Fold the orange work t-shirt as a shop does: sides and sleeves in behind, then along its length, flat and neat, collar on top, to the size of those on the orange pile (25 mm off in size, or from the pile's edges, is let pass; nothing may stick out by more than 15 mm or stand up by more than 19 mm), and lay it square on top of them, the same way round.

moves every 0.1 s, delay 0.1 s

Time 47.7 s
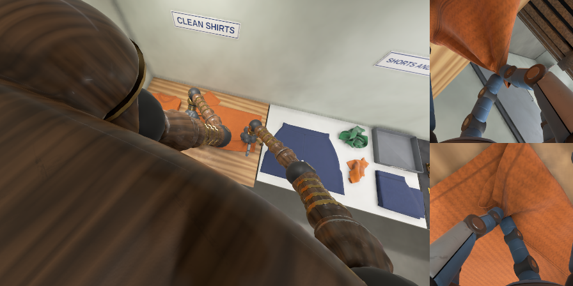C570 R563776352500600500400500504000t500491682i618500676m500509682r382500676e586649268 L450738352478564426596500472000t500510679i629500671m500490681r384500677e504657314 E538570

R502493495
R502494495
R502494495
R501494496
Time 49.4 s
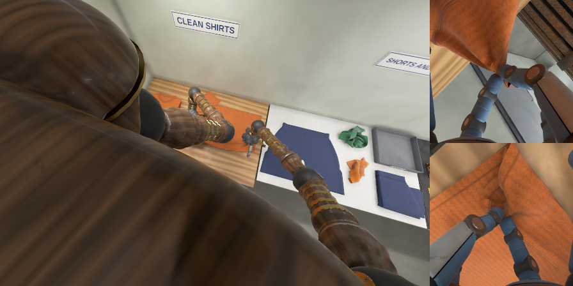C570 R565771348500600500400500507000t500491682i616500677m500509682r385500677e592651261 L451738354478564426596500472000t500510679i629500671m500490681r384500677e508653319 E538570

R502496495500502500500 L502499503e505493511
R501496494500502500500 L502498503e505492511
R501496493500502500500 L502498503e504492511
R501496493500503500500 L502498504e504492512
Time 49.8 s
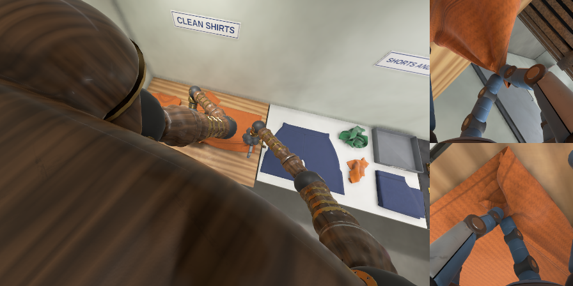C570 R565770347500600500400500510000t500491682i616500677m500509682r385500677e594652258 L451738356478564426596500472000t500510679i629500671m500490681r384500677e510650323 E538570

R502496493500503500500 L502499504e504493512
R502496493500502500500 L502499504e503493512
R502496493500502500500 L502499504e503492511
R502497493500503500500 L502499503e502492511
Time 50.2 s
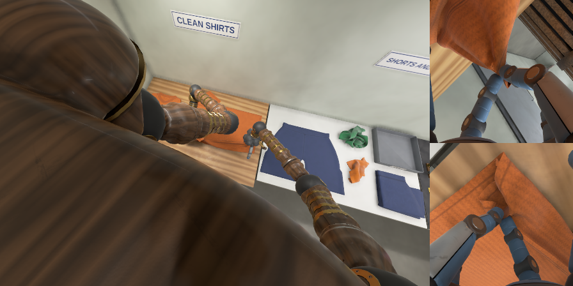C570 R566768344500600500401500514000t500491682i616500677m500509682r385500677e595653254 L452738358478564426596500472000t500510679i629500671m500490681r384500677e512647327 E538570

R501497493500503500500 L502499504
R501497492500503500500 L502500504
R501497492500503500500 L502500504
R501497493500502500500 L502500504
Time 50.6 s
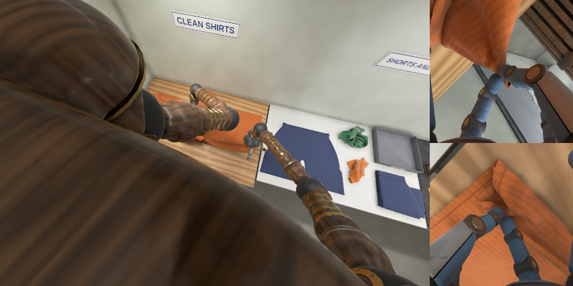C570 R567767342500600500402500518000t500491682i616500677m500509682r385500677e596654250 L453738361478564426596500472000t500510679i629500671m500490681r384500677e512645330 E538570

R501498493500502500500 L501500504
R502498493500503500500 L501500503
R502498493 L502500503
R501498493500502500500 L502500503
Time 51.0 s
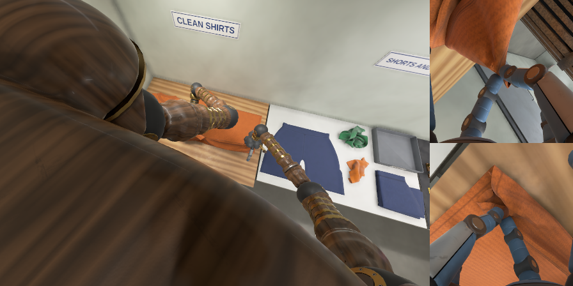C570 R567767339500600500402500522000t500491682i616500677m500509682r385500677e596656247 L453738363478564426596500472000t500510679i629500671m500490681r384500677e511645332 E538570

R500498493500502500500 L502500503
R501498493500502500500 L501500503
R501499494500502500500 L501500502
R500499495500502500500 L501500501
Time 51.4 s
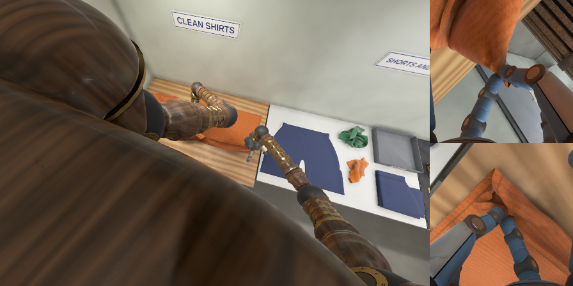C570 R568766337500600500403500525000t500491682i616500677m500509682r385500677e597657244 L454739365478564426596500472000t500510679i629500671m500490681r384500677e510644334 E538570

R501498495 L501500501
R501498495500501500500 L501500501
R501499496500501500500 L501499501
R501499496500501500500 L501499501
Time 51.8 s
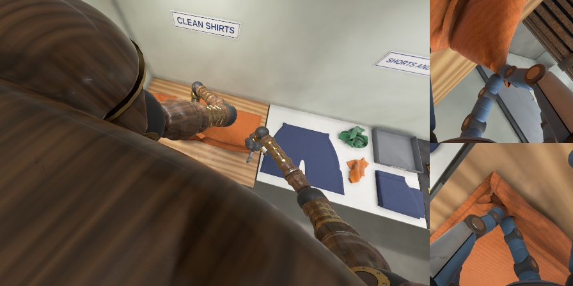C570 R568766335500600500404500527000t500491682i616500677m500509682r385500677e597657242 L455739366478564426596500472000t500510679i629500671m500490681r384500677e510644335 E538570

R500499497
hold
hold
hold
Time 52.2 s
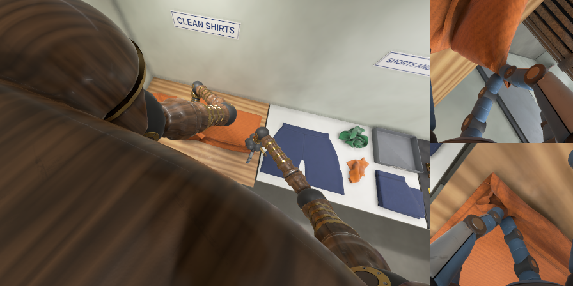C570 R568766334500600500404500528000t500491682i616500677m500509682r385500677e596658241 L455739367478564426596500472000t500510679i629500671m500490681r384500677e509644336 E538570

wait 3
L500499500
R501500499 L501499501
R501500500 L501500501
L501500502
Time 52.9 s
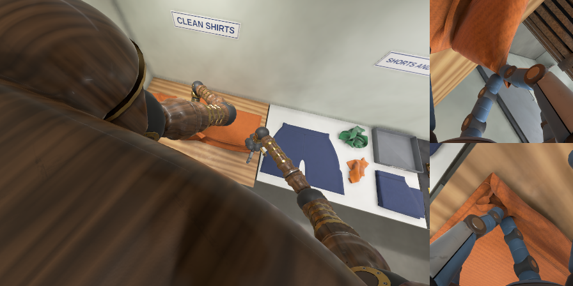C570 R568766335500600500404500528000t500491682i616500677m500509682r385500677e596658241 L455739367478564426596500472000t500510679i629500671m500490681r384500677e509644336 E538570

R501500500 L501500503
R501500501 L501500503
L501500503
R501499500 L502500503
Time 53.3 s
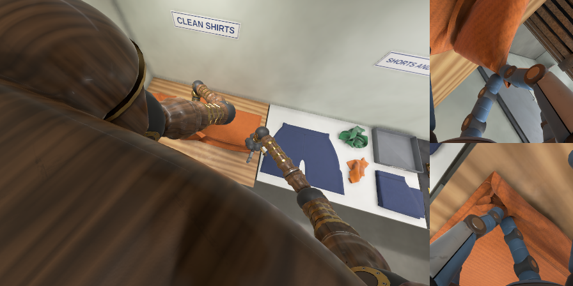C570 R568766335500600500404500528000t500491682i616500677m500509682r385500677e596657242 L455740369478564426596500472000t500510679i629500671m500490681r384500677e508643338 E538570

R501500501 L502500504
R501500501 L502500504
R501500501 L502500505
R501500501 L502501505
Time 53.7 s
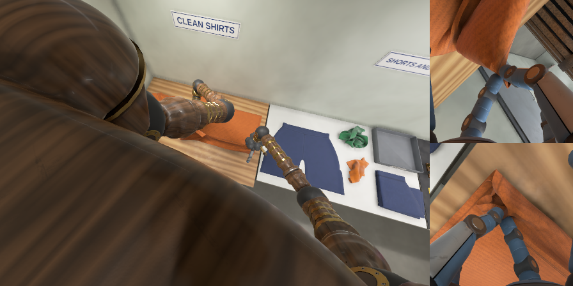C570 R568766336500600500404500528000t500491682i616500677m500509682r385500677e596657243 L456740371478564426596500472000t500510679i629500671m500490681r384500677e507643340 E538570

R501500501 L502501505
R501500501 L502501505
R501501501 L502501506
R501501502 L502501506
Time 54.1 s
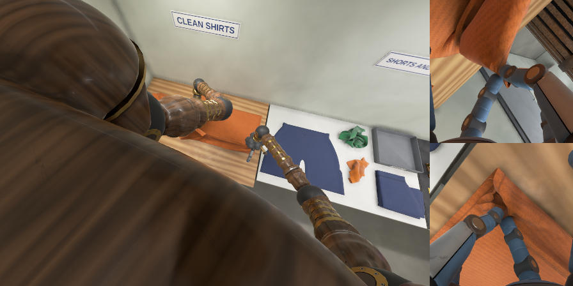C570 R569767337500600500404500528000t500491682i616500677m500509682r385500677e596657244 L457741374478564426596500472000t500510679i629500671m500490681r384500677e505642342 E538570

R501500502 L502501505
R501500501 L502502506501500499500
R501501501 L502502506
R501501501 L503502506
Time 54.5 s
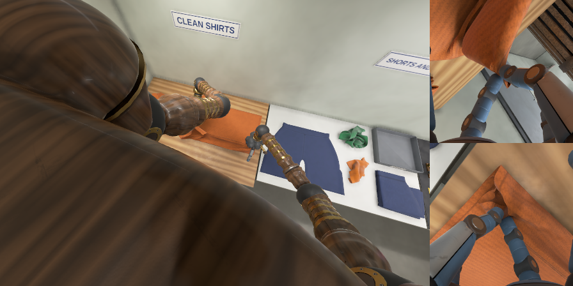C570 R569767339500600500404500528000t500491682i616500677m500509682r385500677e596656246 L458743377478564426596500472000t500510679i629500671m500490681r384500677e502641346 E538570

R501501501 L503502506
R501501501 L502502506
R501501501 L502503505
R501501501 L502503505
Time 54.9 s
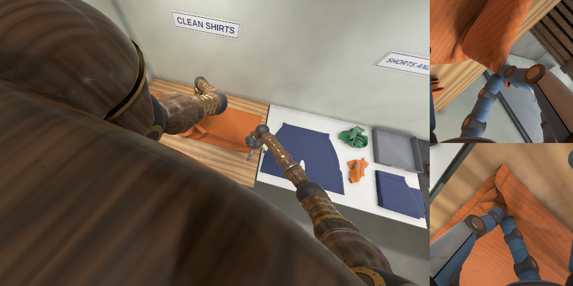C570 R570768340500600500404500528000t500491682i616500677m500509682r385500677e596656247 L459744381479564427596500472000t500510679i629500671m500490681r384500677e499640349 E538570

R501500501 L502502505
R501500501 L502502505
R501501501 L502503504
R501501501 L502503504
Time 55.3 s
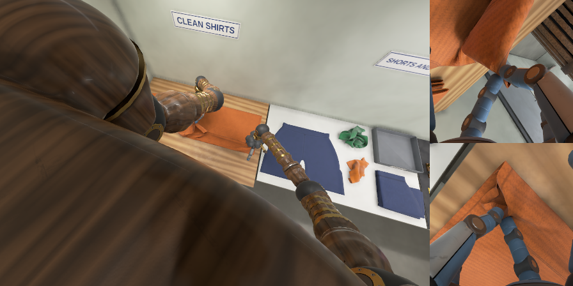C570 R570769341500600500404500528000t500491682i616500677m500509682r385500677e595655249 L460746384478564427596500472000t500510679i629500671m500490681r384500677e494639353 E538570

R501501501 L501503504
R501501501 L502503504
R501501501 L502502503
L501502503
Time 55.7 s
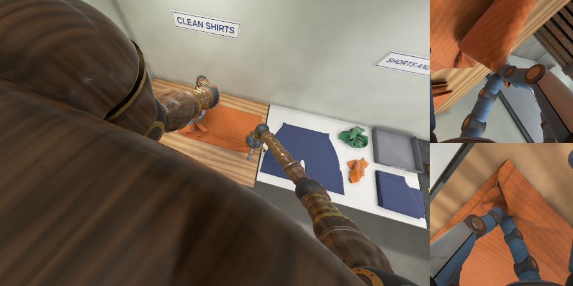C570 R570770342500600500404500528000t500491682i616500677m500509682r385500677e595655250 L461748386478564426596500472000t500510679i629500671m500490681r384500677e489638356 E538570

R501500500 L501502502
R501501500 L502501502
R501501500 L502501502
R500500500 L501501502
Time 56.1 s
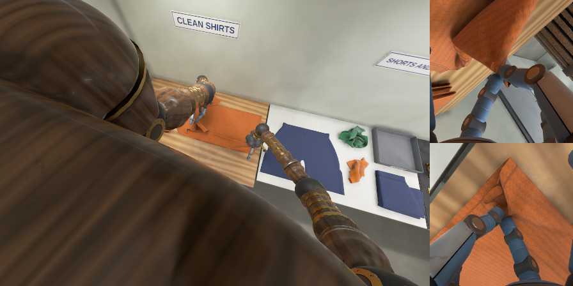C570 R571771343500600500404500528000t500491682i616500677m500509682r385500677e595654251 L461750388478564427596500472000t500510679i629500671m500490681r384500677e483637359 E538570

R500500500 L501501501
L500499500e457494514
R501500499 L500498498e470496509
Le495499502
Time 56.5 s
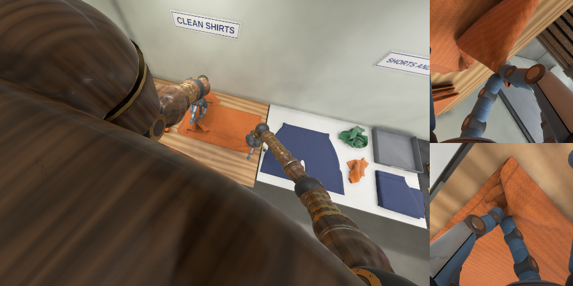C570 R571771343500600500404500528000t500491682i616500677m500509682r385500677e594654252 L462751390478564427596500471000t500510679i629500671m500490681r384500677e469635364 E538570

L501497496
hold
hold
hold
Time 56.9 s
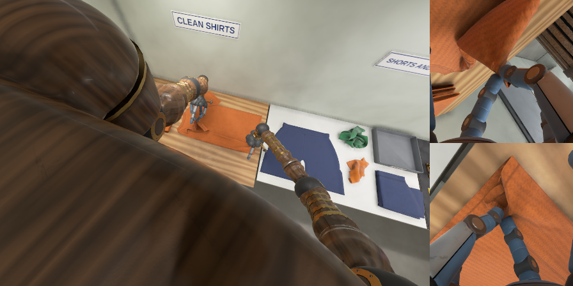C570 R571771343500600500404500528000t500491682i616500677m500509682r385500677e594654252 L462751391478564427596500472000t500510679i629500671m500490681r384500677e468635365 E538570

hold
hold
L500497497
R500500499 L501497497501500500500
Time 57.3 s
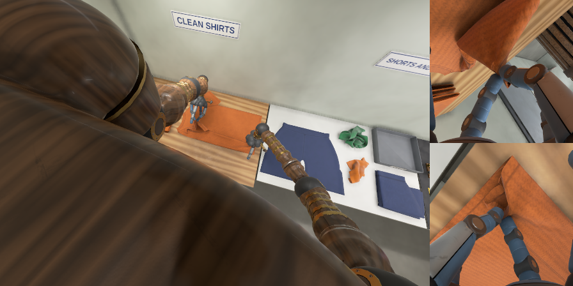C570 R571771343500600500404500528000t500491682i616500677m500509682r385500677e594654252 L462751391479565427596500472000t500510679i629500671m500490681r384500677e468635365 E538570

L501497497e506501499
R501500499 L500498497501500500500e511501498
L500498498502500500500e511501498
R501499499 L501498498e506500498
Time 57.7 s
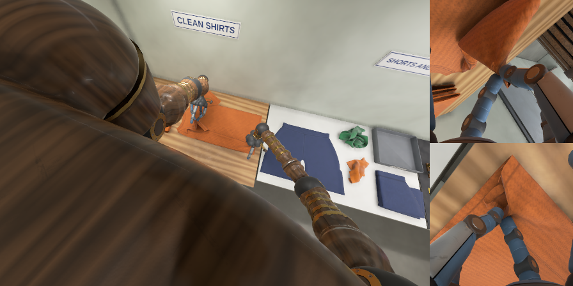C570 R571771344500600500404500528000t500491682i616500677m500509682r385500677e594654252 L462752391479565427596500472000t500510679i629500671m500490681r384500677e471635364 E538570

R500500499 L501499498502501500500e487499503
R500500500 L501500499502500499500e470496508
L499500498e476495505
R500500499 L500499501502500499500e495499502
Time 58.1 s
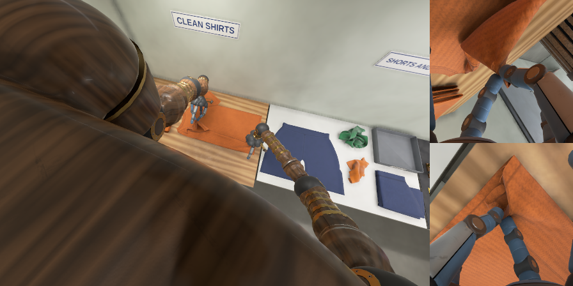C570 R571772344500600500404500528000t500491682i616500677m500509682r385500677e593654253 L462753392478567429596501471000t500510679i629500671m500490681r384500677e466635365 E538570

R502500499 L502499499502500499500e516501496
R502500500 L503499499503500499500e527504494
R502501500 L502500499e516501495
L501500499503500500500e499501502
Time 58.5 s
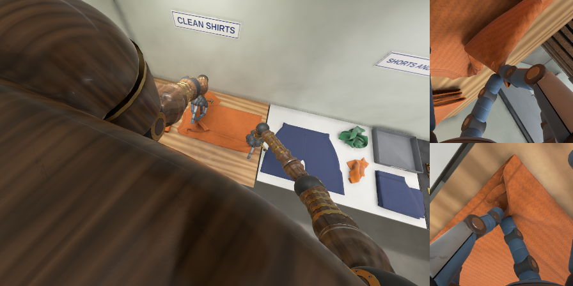C570 R572772344500600500404500528000t500491682i616500677m500509682r385500677e594654254 L464754394480569431596500472000t500510679i629500671m500490681r384500677e470635364 E538570

R500500500 L500500501e496498501
R500500500 L499500499502500499500e501500500
R500500500 L502500500502500499500e502499499
R501500500 L502499499503500500500e501500501
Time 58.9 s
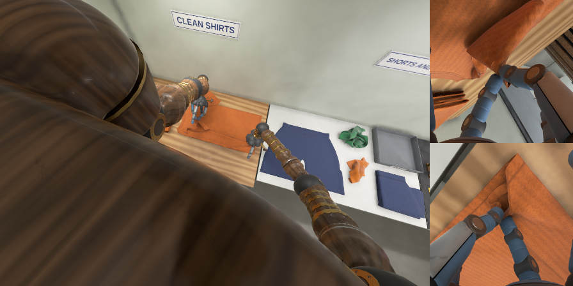C570 R572773345500600500404500528000t500491682i616500677m500509682r385500677e594653255 L464756395481572433596500472000t500510679i629500671m500490681r384500677e471635364 E538570

R502501499 L501499499e502500499
R502500499 L501499499502500499500e504501499
L501499499502500499500e503500499
R500499500 L501499499502500500500
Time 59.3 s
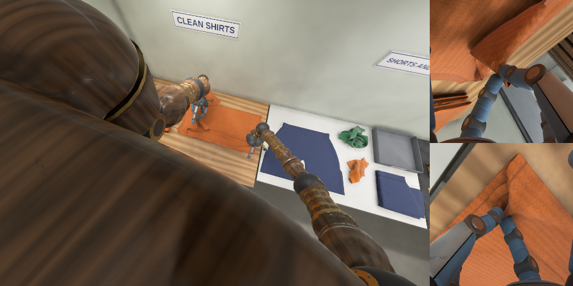C570 R572773346500600500404500528000t500491682i616500677m500509682r385500677e593653255 L464757397481574435596500472000t500510679i629500671m500490681r384500677e473636363 E538570

R500500500 L501499498502500500500
R501500499 L500499499502500499500
L501499498
R501500499 L501498498502501500500
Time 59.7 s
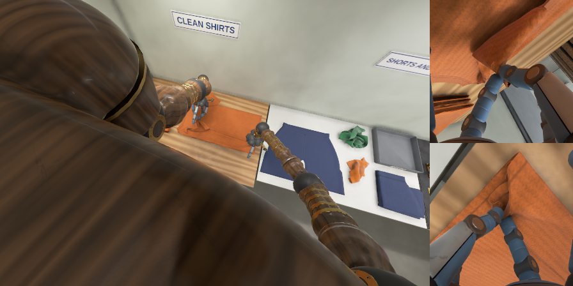C570 R572774346500600500404500528000t500491682i616500677m500509682r385500677e593653256 L465758398482575437596500472000t500510679i629500671m500490681r384500677e475636363 E538570

L500497498
L501498497501500500500
hold
R500499499
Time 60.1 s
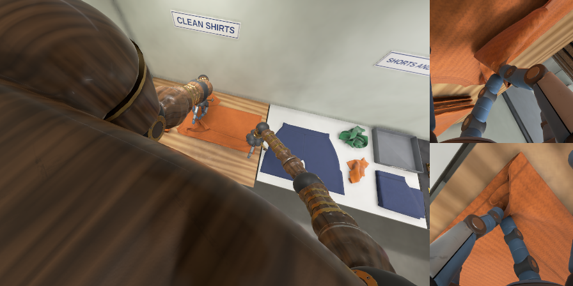C570 R572774346500600500404500528000t500491682i616500677m500509682r385500677e593653257 L465759398481576438596500472000t500510679i629500671m500490681r384500677e477636362 E538570

hold
L500496497
hold
hold
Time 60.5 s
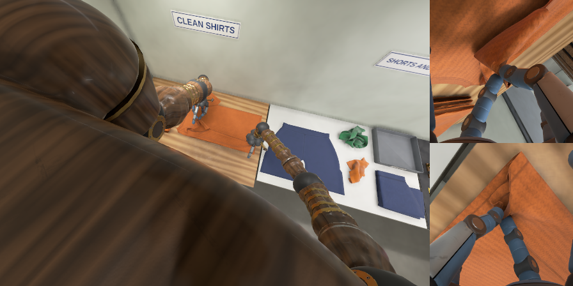C570 R573774346500600500404500528000t500491682i616500677m500509682r385500677e593653257 L465759398482577438596500472000t500510679i629500671m500490681r384500677e477636362 E538570

hold
Rt500529481i502500499m500462472r498500499
R501498498t500509492i513500494m500485488r487500494
Rt500487496i522500487m500511495r475500485
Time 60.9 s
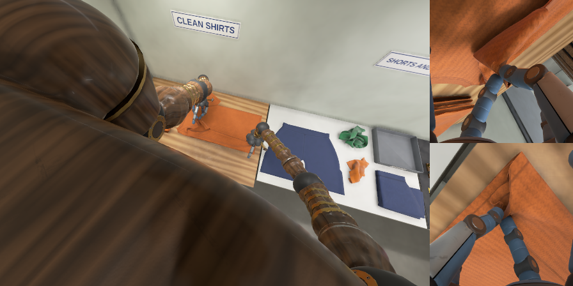C570 R573774346500600500404500528000t500491682i617500676m500509682r383500676e593653257 L465759399482577438596500472000t500510679i629500671m500490681r384500677e477636362 E538570

R502498498t500478497i519500488m500516495r481500488
Rt500476499i516500489m500526499r484500488
R501498498t500487500i511500491m500519502r490500492
R501498498i507500494m500509502
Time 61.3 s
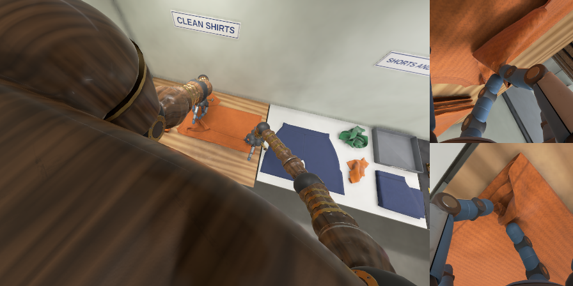C570 R573773346500600500404500528040t500469679i641500662m500528677r359500661e593653256 L465759399482577438596500472000t500510679i629500671m500490681r384500677e477636362 E538570

R501498498
R501498498t500501500
R501498498
R501498498
